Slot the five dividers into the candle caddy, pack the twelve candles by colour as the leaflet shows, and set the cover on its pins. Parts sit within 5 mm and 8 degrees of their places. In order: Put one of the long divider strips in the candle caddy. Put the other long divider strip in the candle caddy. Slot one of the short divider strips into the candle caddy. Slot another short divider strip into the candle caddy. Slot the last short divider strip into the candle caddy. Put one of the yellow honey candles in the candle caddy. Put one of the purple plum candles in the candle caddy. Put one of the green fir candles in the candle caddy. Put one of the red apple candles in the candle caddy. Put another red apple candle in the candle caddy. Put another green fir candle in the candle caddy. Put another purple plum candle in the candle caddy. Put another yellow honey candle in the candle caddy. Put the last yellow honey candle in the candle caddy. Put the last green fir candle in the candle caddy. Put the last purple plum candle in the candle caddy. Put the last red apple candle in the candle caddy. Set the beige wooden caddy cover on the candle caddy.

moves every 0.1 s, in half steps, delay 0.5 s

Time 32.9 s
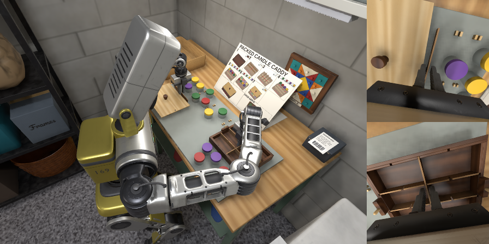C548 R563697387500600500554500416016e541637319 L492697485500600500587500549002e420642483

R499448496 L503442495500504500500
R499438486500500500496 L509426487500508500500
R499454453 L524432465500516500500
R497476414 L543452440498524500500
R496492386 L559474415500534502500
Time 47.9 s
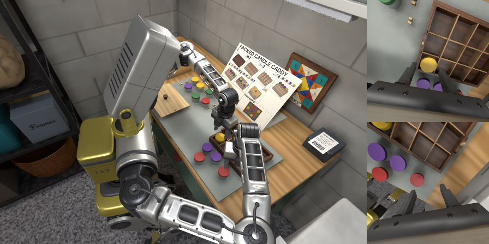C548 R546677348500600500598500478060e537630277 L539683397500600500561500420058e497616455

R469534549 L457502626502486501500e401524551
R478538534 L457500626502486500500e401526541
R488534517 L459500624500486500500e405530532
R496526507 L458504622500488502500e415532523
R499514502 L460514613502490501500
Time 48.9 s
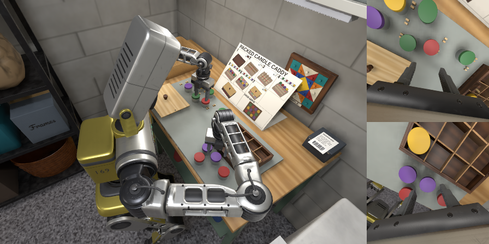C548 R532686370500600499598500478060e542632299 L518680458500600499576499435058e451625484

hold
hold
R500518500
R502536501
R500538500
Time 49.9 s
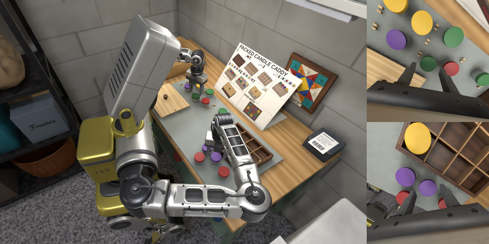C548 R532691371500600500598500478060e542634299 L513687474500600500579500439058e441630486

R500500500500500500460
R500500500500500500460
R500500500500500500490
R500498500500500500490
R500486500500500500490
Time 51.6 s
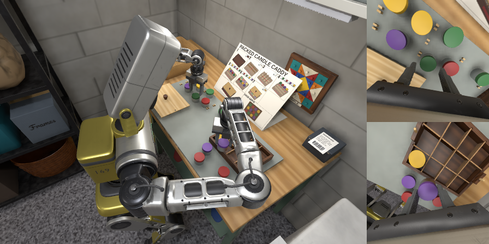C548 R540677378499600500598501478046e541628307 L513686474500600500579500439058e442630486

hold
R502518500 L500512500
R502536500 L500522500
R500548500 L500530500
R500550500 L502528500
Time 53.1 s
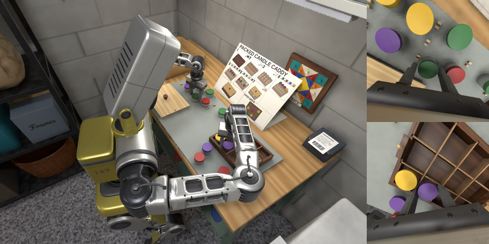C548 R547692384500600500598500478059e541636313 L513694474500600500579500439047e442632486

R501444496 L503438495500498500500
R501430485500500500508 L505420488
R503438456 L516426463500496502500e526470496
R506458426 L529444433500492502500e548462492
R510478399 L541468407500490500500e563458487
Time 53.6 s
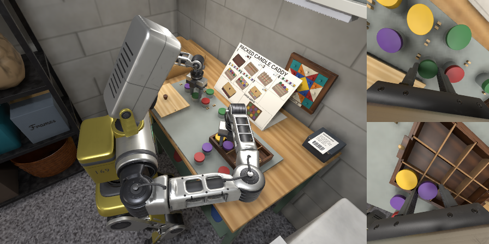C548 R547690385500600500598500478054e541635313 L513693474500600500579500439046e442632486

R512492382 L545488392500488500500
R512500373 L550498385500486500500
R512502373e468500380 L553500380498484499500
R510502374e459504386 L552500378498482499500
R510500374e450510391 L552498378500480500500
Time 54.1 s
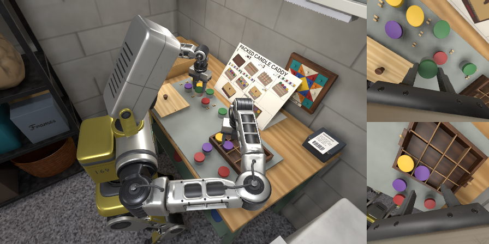C548 R548676373500600500598500478062e541628304 L518676464500600500582500442046e447626485

R512500373e441510395 L553500380500480500500
R512500375 L553500380498482499500
R510502384 L551500380498482499500
R508506399 L553500380500482498500e580486408
R505512429 L553500380500482498500e574488399
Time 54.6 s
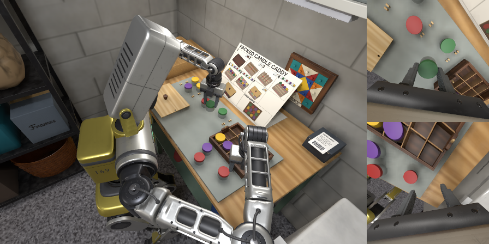C548 R551675340500600500598500478062e535629273 L531675432499600500589501455046e470616477

R504514458 L553498380500482498500e567496395
R502510483 L553500382500484498500e559504390
L553500382500486498500e550510385
L549506389498488499500e540518387
R500500500 L544510403498490499500
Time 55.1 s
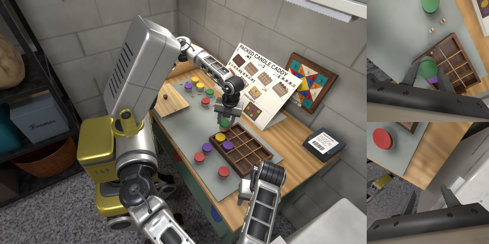C548 R554676310500600500598500478062e519632250 L545675400499600501596501471046e495611456

L533516434500494498500
L520520464500496498500
L509514487
hold
hold
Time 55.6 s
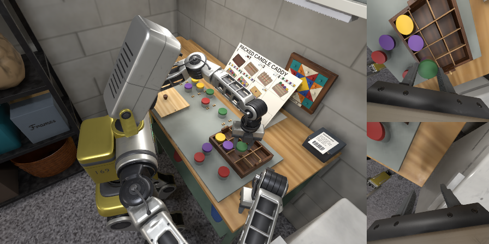C548 R554678306500600500598500478062e515633246 L558676369499600500599501484046e510613426

hold
L500516502
L500536500
L498550500
L498550499
L500540500
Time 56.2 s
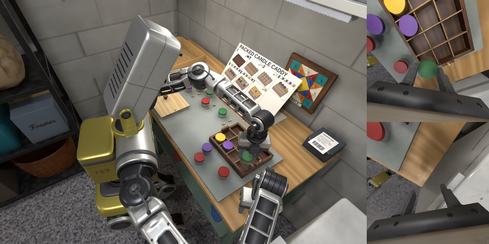C548 R554678306500600500598500478062e515633246 L561679361500600500599500487046e512617414

L500528500
L500514500
L500506500500500500514
L500502500500500500508
L500498500
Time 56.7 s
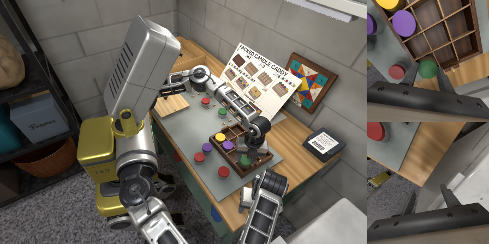C548 R554678306500600500598500478062e515633246 L561688362500600500599500487046e513621415

L500484500
R500498502 L500468502
R496492507 L499450504
R490486517 L497442511500502500508
R476488537 L486454543500506500500
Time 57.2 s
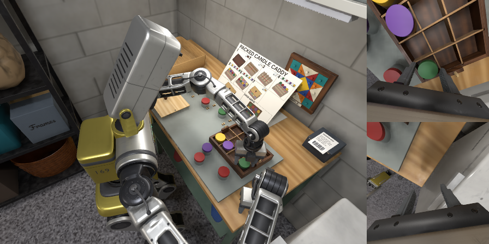C548 R554678306500600500598500478062e515633246 L561692362500600500599500487054e514623415

R463492559 L474476579500508500500
R453496576 L465492608500512502500
R447498585 L459498617500514502500e460480611
R444500588 L456500622500518502500
R442500591e547480567 L456500622500520500500
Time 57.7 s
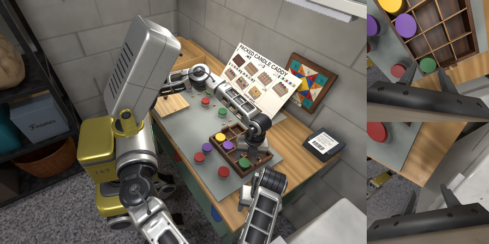C548 R553677308500600500598500478062e516633247 L561683363500600500599500486062e513619416

R443500593 L459502624502520500500
R443502593 L459500624502520501500e432502591
R443504593 L459500624500522502500e426504584
R442508591 L458500622500522502500
R444516588 L458500622500520502500
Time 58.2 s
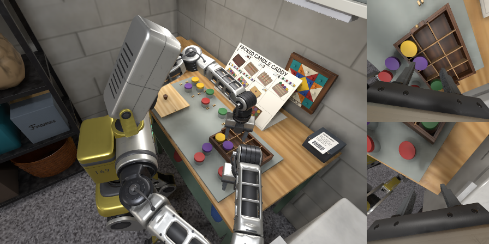C548 R541676327500600499598500478062e526631258 L552679389500600499597500475062e504613443

R448524583 L458500622500520502500
R456532571 L458502622502520500500
R463536559 L458506622502518500500e418522543
R476532537 L462516611500514502500e428520532
R488526517 L468526595500510502500
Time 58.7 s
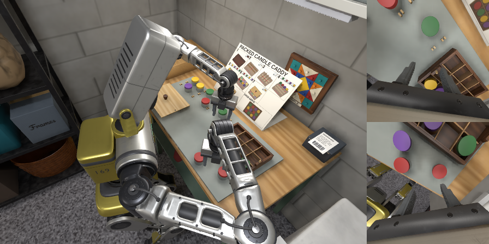C548 R525676352500600499598500478062e538626282 L540679422500600500590499456062e485615467

R497516505 L479530563502508500500
L488528534
L497518513
hold
hold
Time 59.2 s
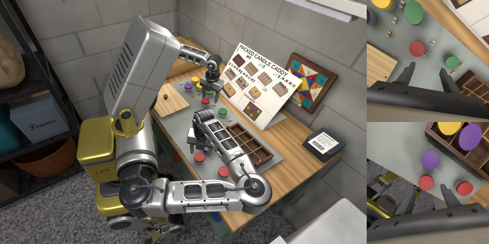C548 R514684369500600499598500478062e541629303 L529681454500600499581499442062e462621481

hold
R500510502
R500522502
R500530502
R502530501
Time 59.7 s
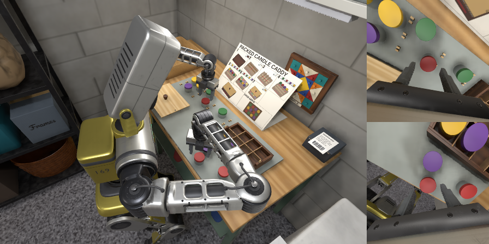C548 R514686370500600500598500478062e542630303 L526687463500600500579500439062e457625483

R500524500
R500518500
R500510500
R500504500500500500460
R500500500500500500460
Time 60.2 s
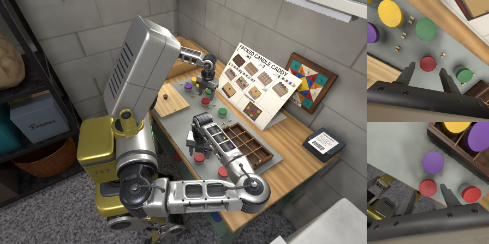C548 R514691370500600500598500478062e542632304 L526687463500600500579500439062e457625483

R500500500500500500460
R500500500500500500490
R500498500500500500490
R500484500500500500490
R502464500
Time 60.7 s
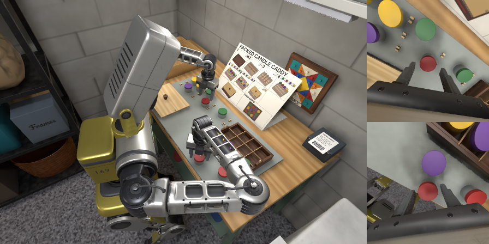C548 R514694370500600500598500478049e542634304 L526687463500600500579500439062e457625483

R510438500
R523422502
R549428504
R575448504
R602470505
R617488508
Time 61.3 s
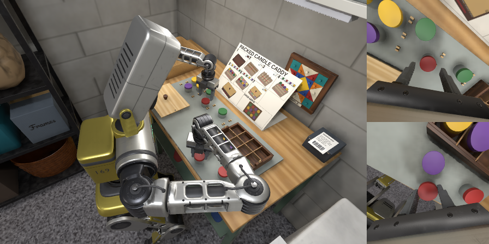C548 R514691370500600500598500478046e542632304 L526687463500600500579500439062e457625483

R620502509
R609512508
R578520505
R544522503
R517516502501500498500
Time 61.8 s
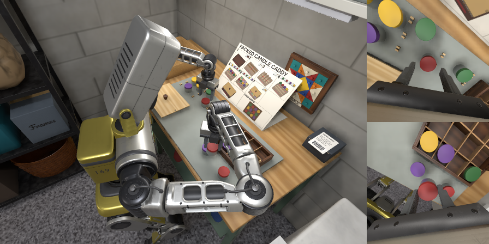C548 R530675371499600500598501478046e541626300 L526686463500600500579500439062e457625483

R504506501
hold
hold
R500516500 L500510500
R502536501 L500522500
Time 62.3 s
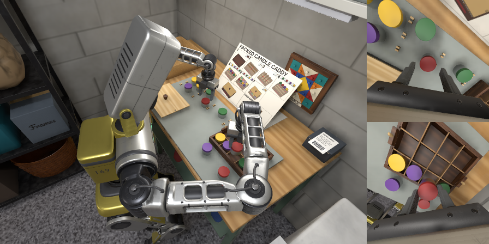C548 R553678373499600500598501478046e542629302 L526687463500600500579500439062e457625483

R500550500 L500530500
R500550500 L500530500
R500540500 L500524500
R500526500 L500518500
R500514500 L500510500
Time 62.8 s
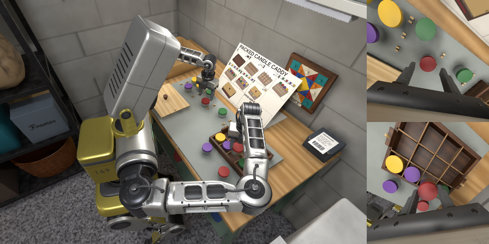C548 R554680373500600500598500478046e542630302 L526687463500600500579500439062e457625483

R500506500500500500515 L500504500500500500460
R500502500500500500508 L500502500500500500460
L500502500500500502460
L500502500500500500490
R500496502 L500498500500500500490
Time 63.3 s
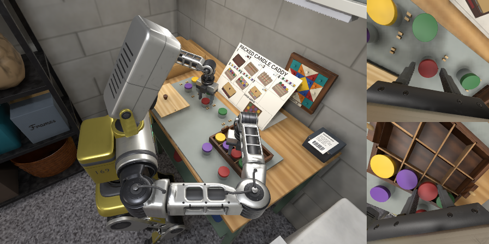C548 R554691373500600500598500478046e542635302 L527694463500600500579500439062e458627483

R500484502 L500486500500500500490
R500468498 L500468500
R496444491 L503440495
R489428480500500500508 L507420486
R473436457e493462456 L518424463e522466488
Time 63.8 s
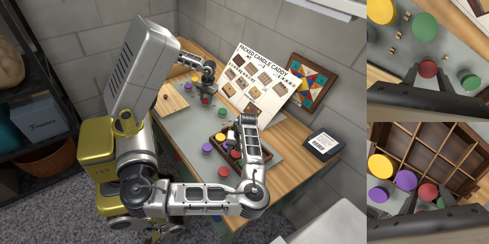C548 R554692373500600500598500478054e542636302 L527694463500600500579500439046e458627483

R458458432 L528444437e542462479
R448480408 L540468412e563464470
R440494398 L546486396
R440502398 L550496387
R444508407 L552500384
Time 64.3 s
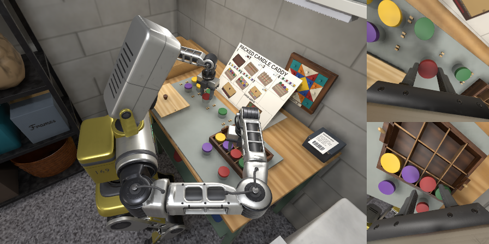C548 R553681371500600500598500478061e542631300 L527683462500600500579500439046e458624483

R461512433 L551500382e585482436
R476516463 L553500382e583484426
R490512484 L554500384e579490419
L552502384e573496414
L549504391e565502414
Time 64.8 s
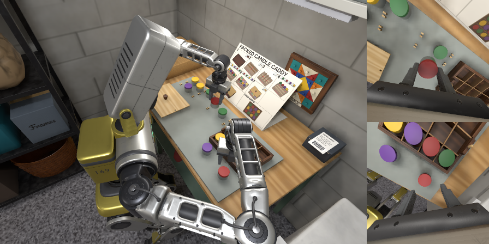C548 R539675348501600501598500478062e536628276 L538675439500600501579501439046e475616474

L542512403e553508421
L529518435
L516520465
L507512488
hold
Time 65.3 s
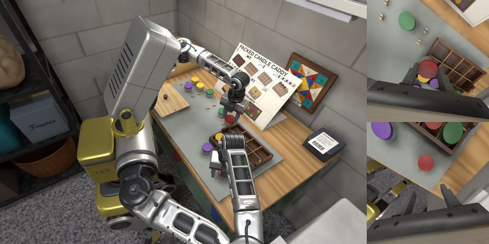C548 R534678339500600500598500478062e532630267 L552675407499600501579501439046e497613453

hold
hold
L500518500
L498536500
L498548500
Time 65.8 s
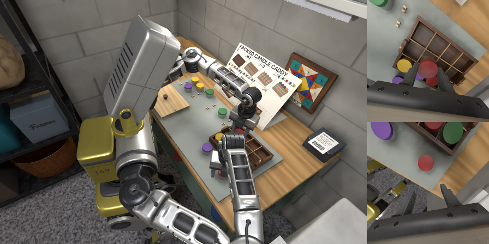C548 R534678339500600500598500478062e532630267 L558679392500600500579500439046e506615440

L500548500
L500542500
L500528500
L500514500
L500506500500500500514
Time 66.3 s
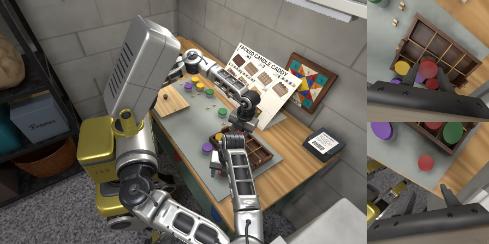C548 R534678339500600500598500478062e532630267 L558684392500600500579500439046e506617440

L500502500500500500508
hold
hold
L500498500
L500486500
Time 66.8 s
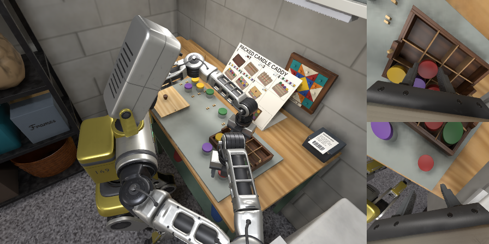C548 R534678339500600500598500478062e532630267 L558692392500600500579500439046e508622441

L500470500
L499452504500498500500
L497444513500492500508
L491456546500476500500e475470531
L484478578500456500500e462476555
L481492606500434500500e453486569
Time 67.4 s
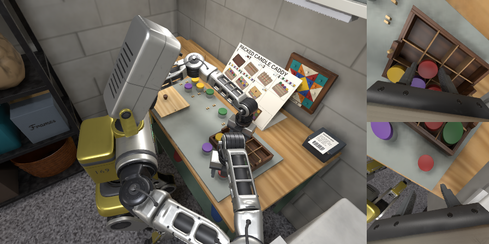C548 R534678339500600500598500478062e532630267 L558691392500600500579500439054e507621441

L478498617498418500500e446492573
L477502623498412500500e441494570
L477504621500412500500
L478514611502424501500
L480524596500440502500
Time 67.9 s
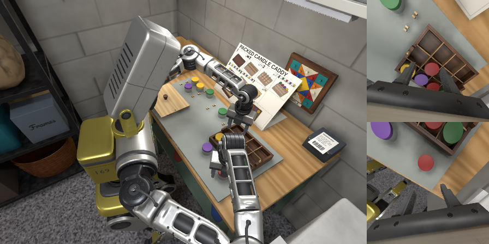C548 R534678338500600500598500478062e532630267 L556680401500600500589500454062e502615447

L487528563500462500500
L494526532500480500500
L499516511502492501500
hold
L500500500
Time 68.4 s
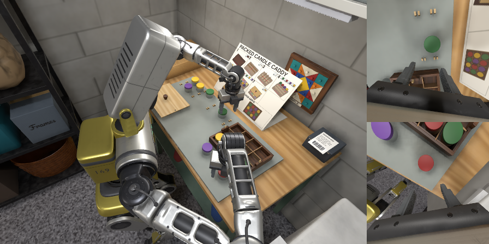C548 R534678339500600500598500478062e532630267 L550681432500600500596500528062e487614465

hold
hold
L500510500
L500522502
L500530502
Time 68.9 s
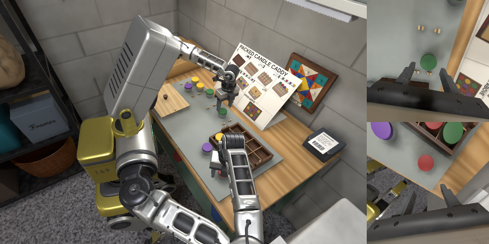C548 R534678339500600500598500478062e532630267 L549687441500600500589500546062e484617469

L502530500
L500524500
L500518500
L500510500
L500504500500500498460
L500500500500500498460
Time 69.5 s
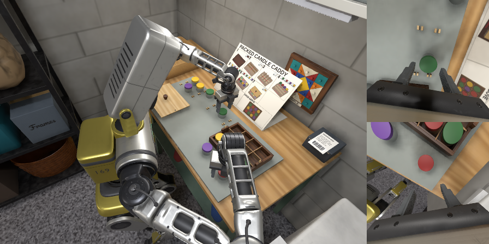C548 R534678339500600500598500478062e532630267 L549690441500600500589500546062e484618469

L500500500500500500460
L500500500500500500490
L500496500500500500490
L500484500500500500490
L500466500
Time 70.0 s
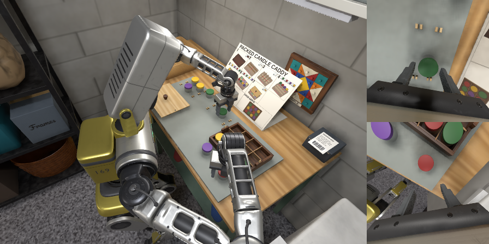C548 R534678339500600500598500478062e532630267 L549695441500600500589500546051e485620469

L501440496500496500500
L501420487500488500500e493458489
L503420464500476500500
L506432441500464500500
L508454418500454502500
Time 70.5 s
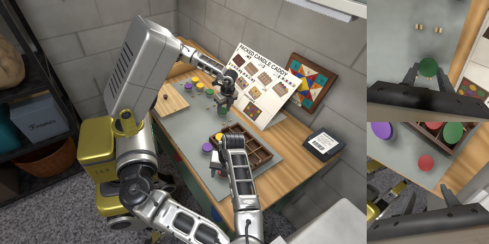C548 R534678339500600500598500478062e532630267 L549692441500600500589500546046e485620469

L509472403500448500500
L509488388500444500500
L510498384498444500500
L509514403498456500500e539486441
L506526433500472498500
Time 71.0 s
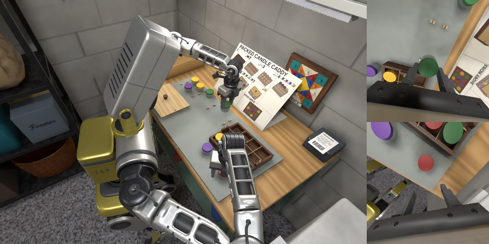C548 R534678339500600500598500478062e532630267 L550674432500600500577500563046e485611465

L502534468500486498500
L500534490
L500520500
hold
hold
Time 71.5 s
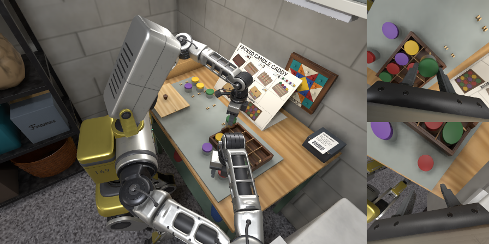C548 R534678338500600500598500478062e532630267 L552674405500600500542500591046e496605450

L500518502
L500536502
L500548500
L500548500
L500542500
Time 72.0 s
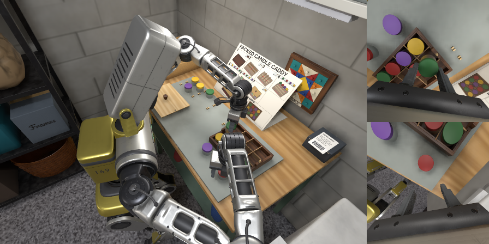C548 R534678339500600500598500478062e532630267 L552679402500600500539500592046e498606448

L500528500
L500514500
L500506500500500500514
L500502500500500500508
hold
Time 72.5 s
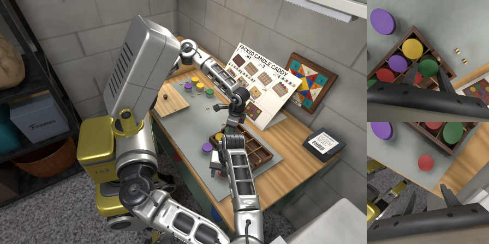C548 R534678339500600500598500478062e532630267 L552689403500600500539500592046e500611448

hold
R499498502 L500496500
R498492509 L500484500
R495486520 L499470502
R489488548 L497454505
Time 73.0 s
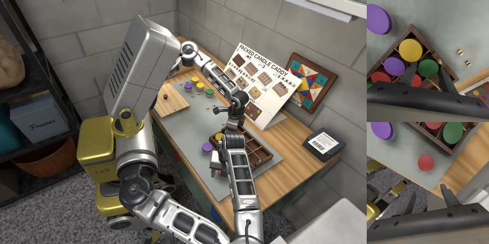C548 R534678339500600500598500478062e532630267 L552692403500600500539500592054e501613448

R482492577 L495446514500502500508
R477496598 L486458545500506500500
R474500610e528484615 L472478579500510502500e452488555
R473510616e521488618 L462492604500514502500e439496569
R474520612 L458498613500518500500e430506575
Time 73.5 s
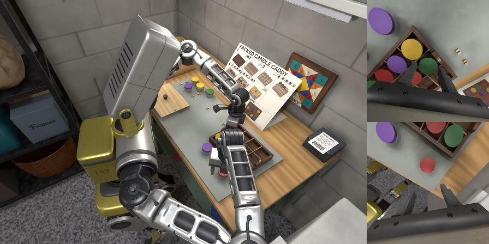C548 R533676342500600500598500478062e533629269 L552688403500600500539500592054e500611448

R478534594 L459500617500520500500e425514572
R482544577 L459500617500522500500e424522566
R491542546 L457500618500524502500e424522558
R497532521 L457502618500524502500e425534554
R499518504 L457500618502524500500e425542547
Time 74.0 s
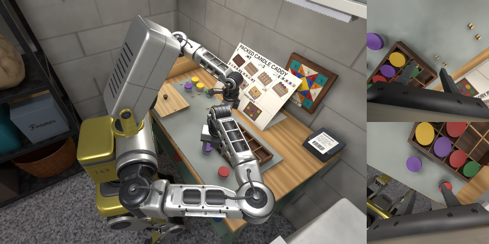C548 R527677369500600500598500478062e541625295 L546680421500600500546500589062e490607459

L458500620502526500500
L458500620500526502500
L459500617500524502500
L459500617502524500500
L457500618502524500500
